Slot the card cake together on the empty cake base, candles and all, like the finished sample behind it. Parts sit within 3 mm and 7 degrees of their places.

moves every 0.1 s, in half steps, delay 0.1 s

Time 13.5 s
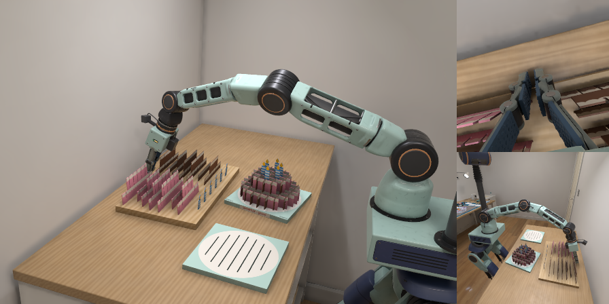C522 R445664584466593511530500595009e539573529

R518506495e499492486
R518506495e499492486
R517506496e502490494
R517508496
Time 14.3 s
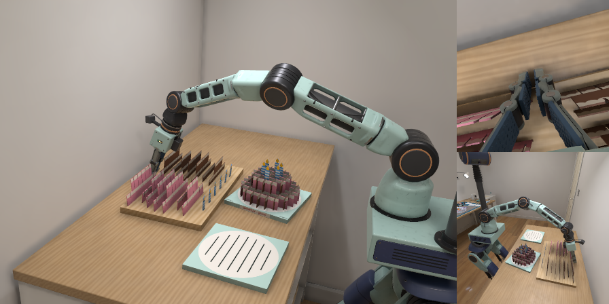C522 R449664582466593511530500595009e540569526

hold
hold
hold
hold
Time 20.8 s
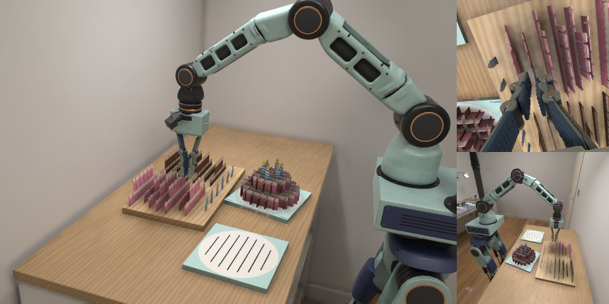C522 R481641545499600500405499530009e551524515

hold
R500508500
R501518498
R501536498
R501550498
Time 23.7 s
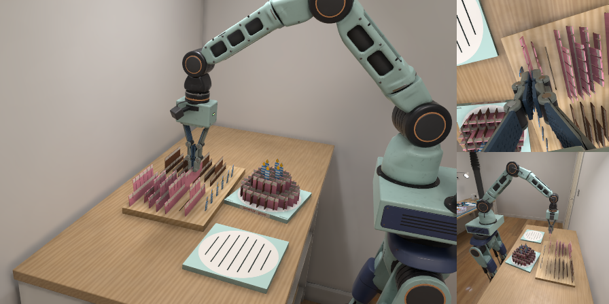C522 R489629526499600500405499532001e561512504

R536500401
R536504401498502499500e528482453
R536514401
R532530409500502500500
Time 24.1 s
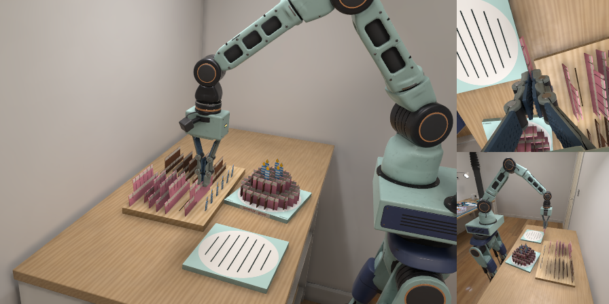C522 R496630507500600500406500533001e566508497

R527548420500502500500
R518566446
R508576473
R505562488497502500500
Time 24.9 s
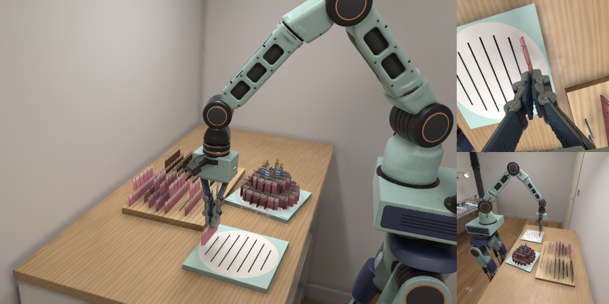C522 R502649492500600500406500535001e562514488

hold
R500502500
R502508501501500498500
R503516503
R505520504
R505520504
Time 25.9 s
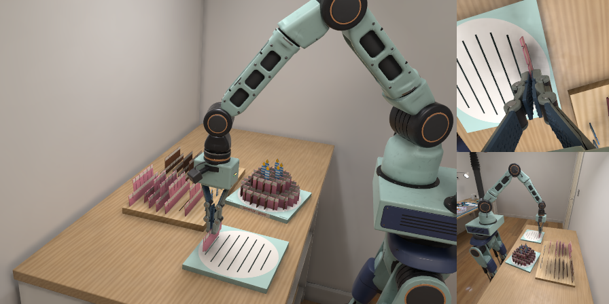C522 R503653492500600500406500535001e559516488

R500500500501500498500
R500504500
R500508500
R500510500
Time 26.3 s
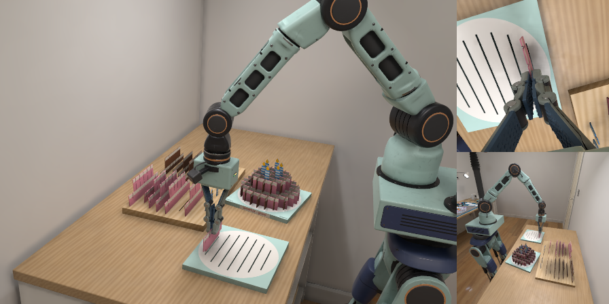C522 R503653492501600501406501535001e559516488

R500510500
R500508500
R500508500
R500500500
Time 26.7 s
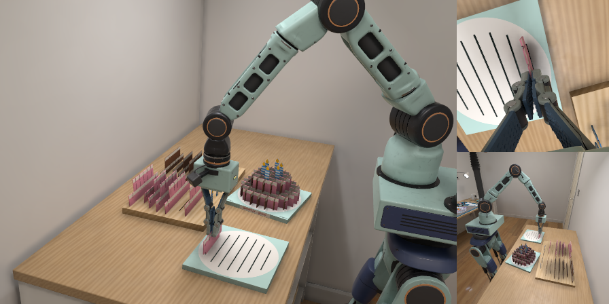C522 R503655492501600501406501535001e558517488

hold
hold
hold
hold
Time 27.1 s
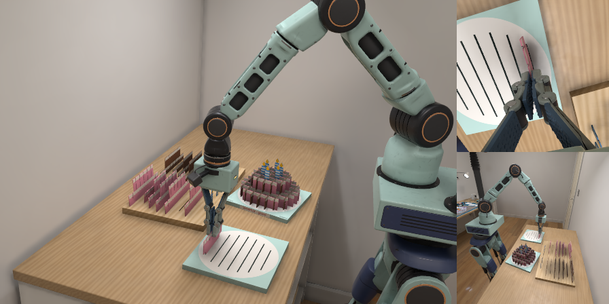C522 R503655492501600501406501535001e558517488

hold
R500498500
R500494500
R498490499
R497492500
hold
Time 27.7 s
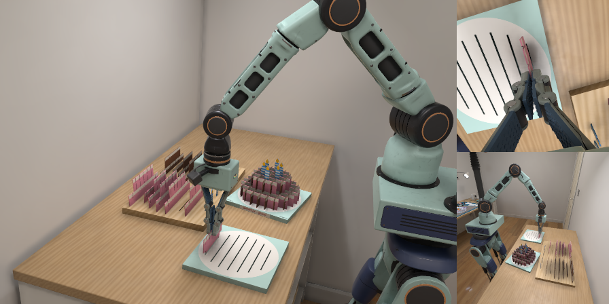C522 R503654492501600501406501535001e559516488

hold
hold
R500502500
R500506500
R500510500
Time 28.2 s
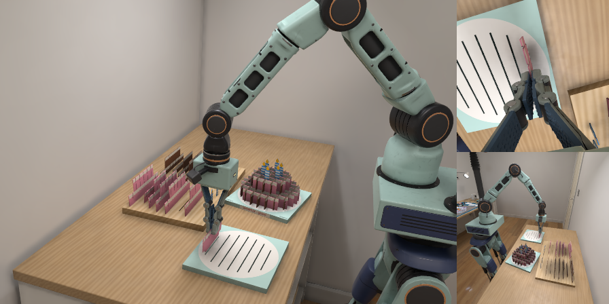C522 R503653492501600501406501535001e559516488

R500512500
R500512500
R500510500
R500508500
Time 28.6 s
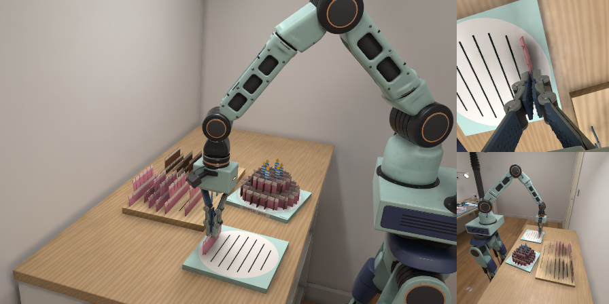C522 R503656492501600501406501535001e558518488

hold
hold
hold
R500500500500500500510
R500500500500500500504
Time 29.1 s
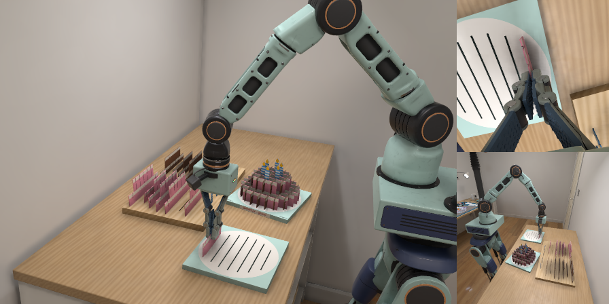C522 R503657492501600501406501535001e557518488

R500494500
R500482500
R500462503
R496440507
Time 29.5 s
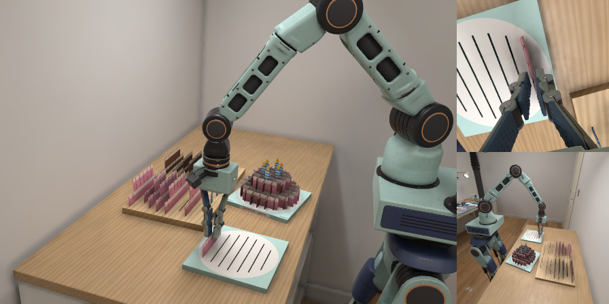C522 R503655492501600501406501535010e558517488

R483432522500498500500
R465438546
R449456567500498500500
R441476576
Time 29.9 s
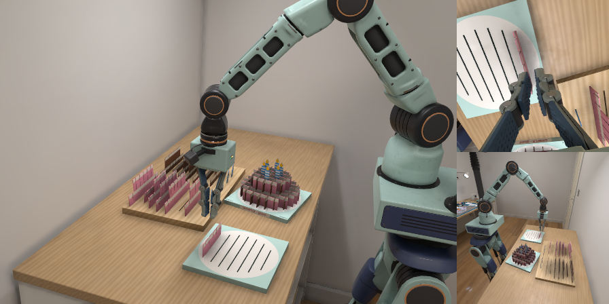C522 R499642497500600501406500535010e563512492

R439488579500498500500e465528533
R439496582e463536534
R439500582e461540538
R439500582500498503500e462542541
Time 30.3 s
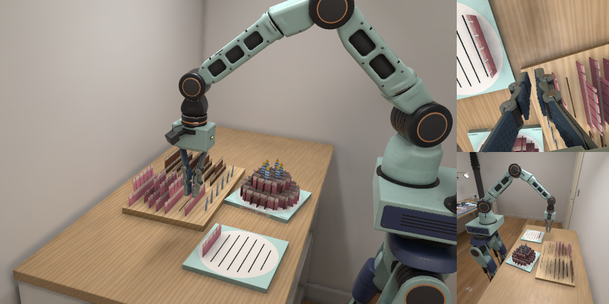C522 R486638514501600500406501533010e556518499

R437500581
R437500581502498501500
R439502579
R439502582500498503500
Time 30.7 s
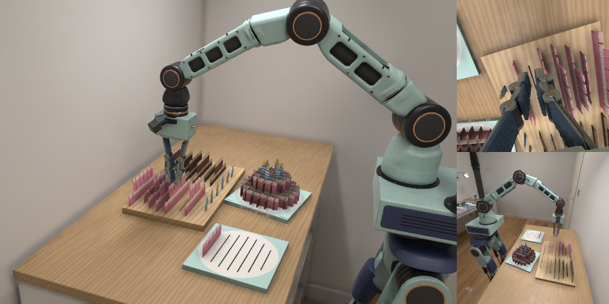C522 R472638532501600500405500532010e547528509

R441504579
R445508572499498502500
R455510554
R470510535
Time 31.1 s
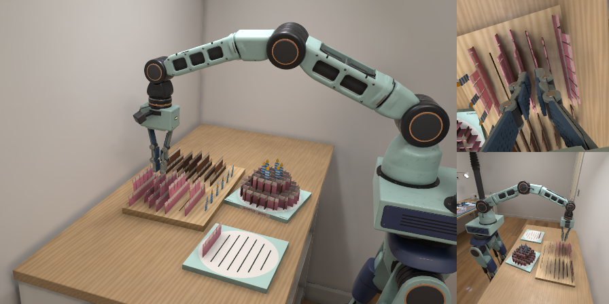C522 R459639548500600500405501530010e539546521

R484506518
hold
hold
R498500499502500501500
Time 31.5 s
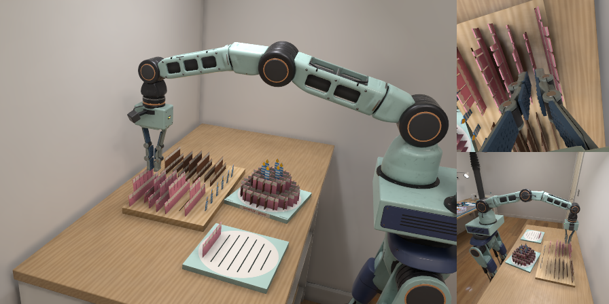C522 R455641553500600499405500530010e537555525

hold
hold
R496500502
R493502502
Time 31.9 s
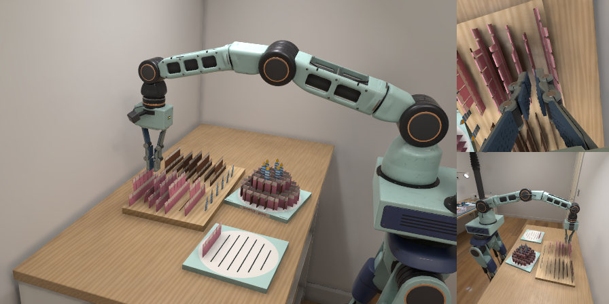C522 R455641553500600500405500530010e537555525

R492504503
R492504503
R494508500
R497520500
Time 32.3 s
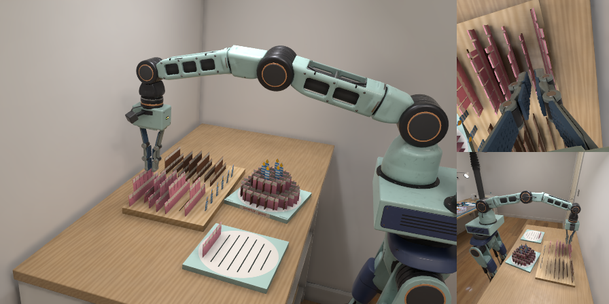C522 R453642554500600500405500530010e536559526

R499534502
R499544502
R500544500
R500534500
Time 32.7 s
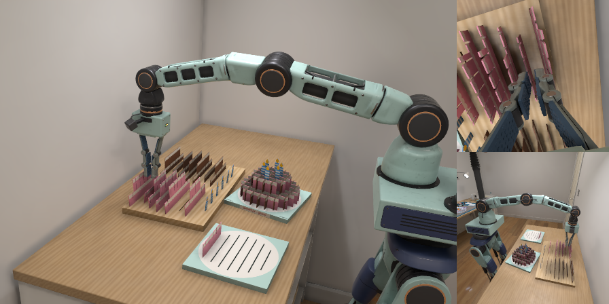C522 R453648554500600500405500530010e536562526

R507524498
R511514496
R510510495
R503512497
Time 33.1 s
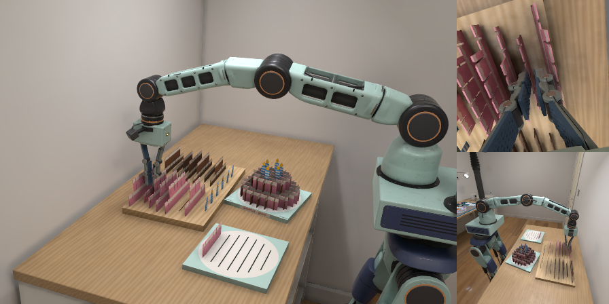C522 R455654554500600500405500530010e536562526

R500516500
R500516500
R500510500
hold
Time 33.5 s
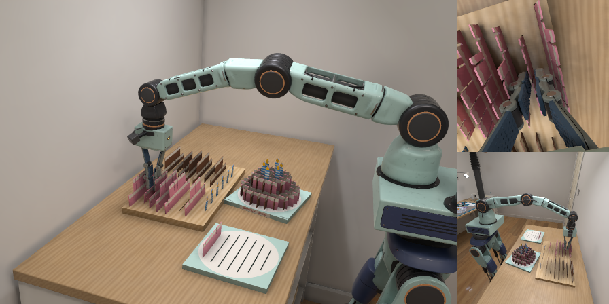C522 R455657553500600500405500530010e535563526

hold
R500498500500500500490
hold
R500500500
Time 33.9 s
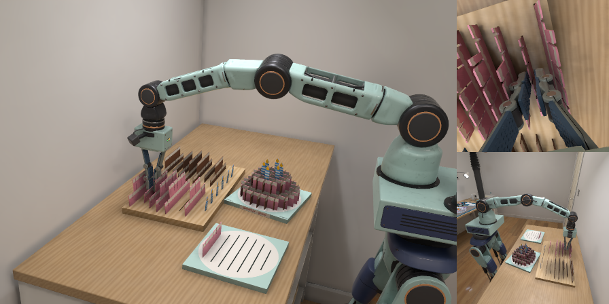C522 R455657553500600500405500530006e535563526

hold
hold
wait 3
R500488500
R500472500
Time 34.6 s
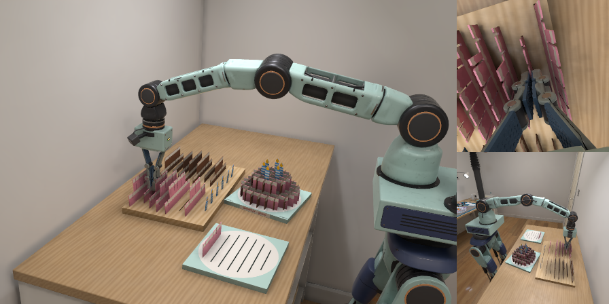C522 R455657553500600500405500530001e535563526

R500444500
R501422498
R504404498
R508402494
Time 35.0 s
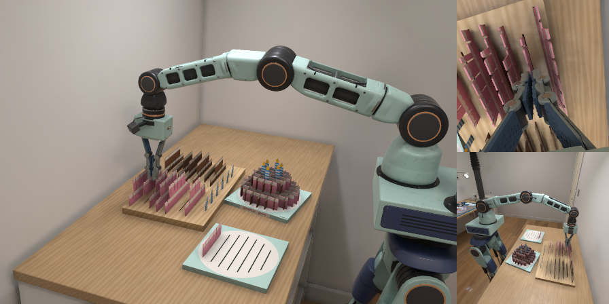C522 R455646553499600500405499530001e537556525

R528426474
R551456451e535396451
R568478437e543394442
R576488431e550404446
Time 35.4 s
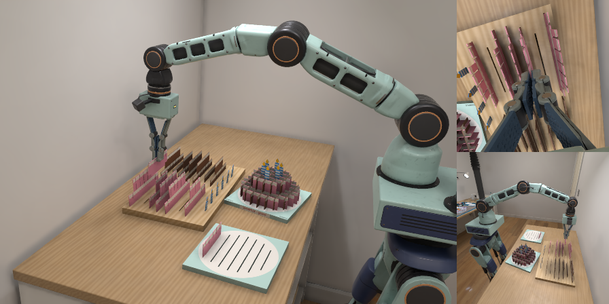C522 R461631548499600500405499530001e542539520

R579496431500502497500e552420453
R580500430e551430457
R580502430e551438460
R580502427498502499500e553444461
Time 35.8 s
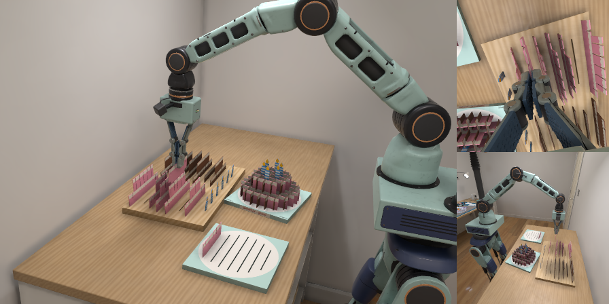C522 R478629533499600500405499531001e554520509

R579500428
R579500428
R579500428500502497500
R577500427
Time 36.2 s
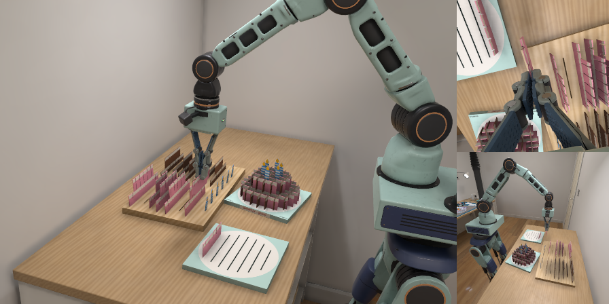C522 R495629517498600500405498532001e566508501

R576500428
R580500427
R579502428498502499500
R579504428
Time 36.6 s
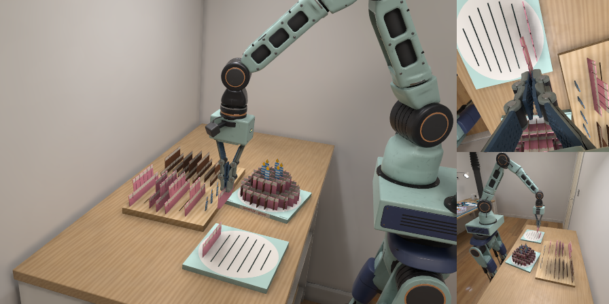C522 R514629500499600501406499533001e582499495

R575508430
R575516430
R564536439498502499500
R548554454498502499500
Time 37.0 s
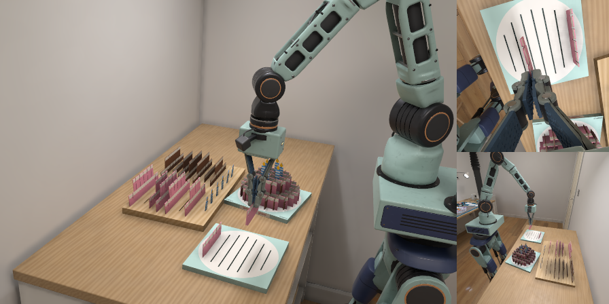C522 R529631487499600501406499534001e589496493

R529554473e477516475
R513538488e479514482
R504520495
R501508498
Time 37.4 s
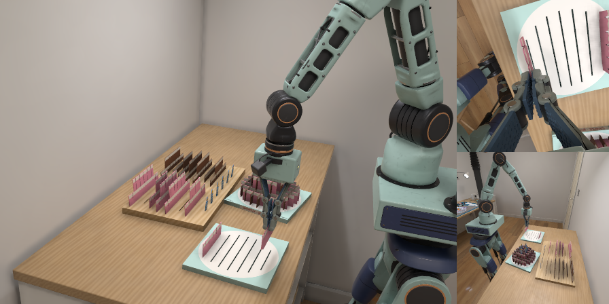C522 R536641480500600500406500535001e586498488

hold
hold
R500508500
R497520500
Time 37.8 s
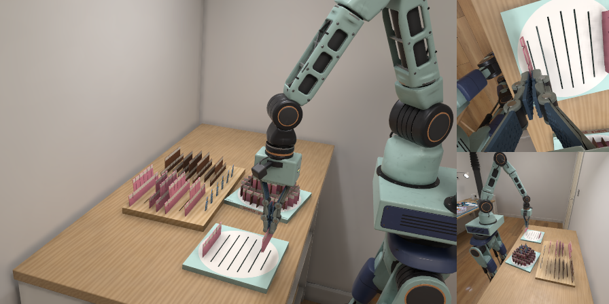C522 R537642480500600500406500535001e585498487

R498534499501500498500
R500544500
R500538500
R500526500
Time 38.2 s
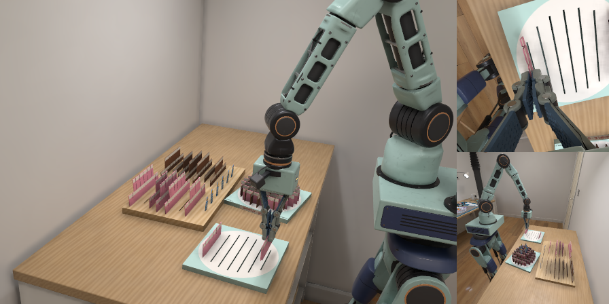C522 R537649480501600501406500535001e579502485

R500512500
hold
hold
hold
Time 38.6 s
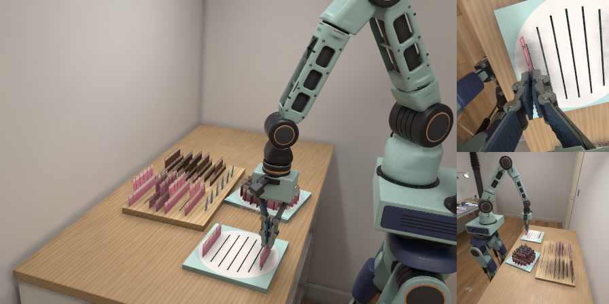C522 R536653480500600501406500535001e576504485

R500504500500502500500
R499508502
R499510502
R500510500
R500510500
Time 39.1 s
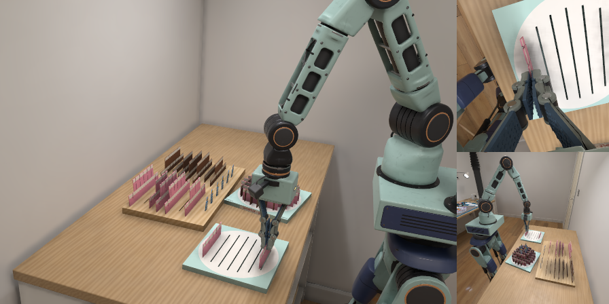C522 R536654480500600501407500536001e575505484

R500510500
R500508500
R500508500
hold
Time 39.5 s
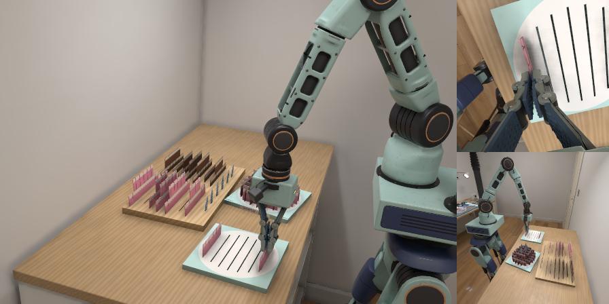C522 R536656480500600501407500536001e573506484

hold
hold
R498500499500500500510
R500500500500500500504
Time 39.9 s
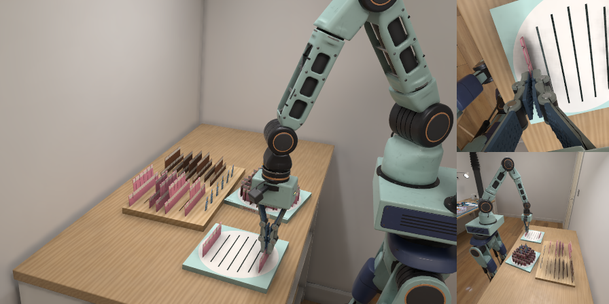C522 R536657480500600501407500536001e572506484

R500494500
R500482500
R497462503
R494440510
